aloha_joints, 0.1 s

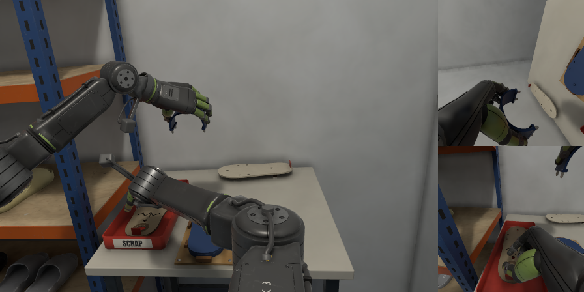R joints 86 -7 -89 60 -131 39 -89, 595 254 903, 6 65 -76, 98 10 16, 5, tips 15 32 124, 15 61 125, 6 43 74, -10 40 66, -21 39 59. L joints 94 22 -59 55 72 -59 -64, 740 142 1089, 76 20 -62, -25 97 1, 85, tips 15 3 125, 21 -97 126, 4 -96 126, -12 -92 122, -28 -93 108. Torso joints 299. Base. Camera 10 -244 1299, 87 36 -33, 36 -93 -8
[1.649, 0.377, -1.032, 0.964, 1.264, -1.030, -1.112, 0.88, 0.015, 0.003, 0.125, 0.021, -0.097, 0.126, 0.004, -0.096, 0.126, -0.012, -0.092, 0.122, -0.028, -0.093, 0.108, 1.494, -0.129, -1.552, 1.055, -2.294, 0.674, -1.547, 0.05, 0.015, 0.032, 0.124, 0.015, 0.061, 0.125, 0.006, 0.043, 0.074, -0.010, 0.040, 0.066, -0.021, 0.039, 0.059, 0.299, 0.000, 0.000, 0.000]

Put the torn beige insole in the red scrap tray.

[1.649, 0.377, -1.032, 0.964, 1.263, -1.030, -1.112, 0.72, 0.017, -0.025, 0.125, 0.020, -0.078, 0.127, 0.004, -0.087, 0.126, -0.012, -0.092, 0.122, -0.028, -0.093, 0.108, 1.495, -0.123, -1.551, 1.062, -2.294, 0.676, -1.545, 0.06, 0.015, 0.032, 0.124, 0.015, 0.062, 0.125, 0.006, 0.043, 0.074, -0.010, 0.040, 0.066, -0.021, 0.039, 0.060, 0.299, 0.000, 0.000, 0.000]
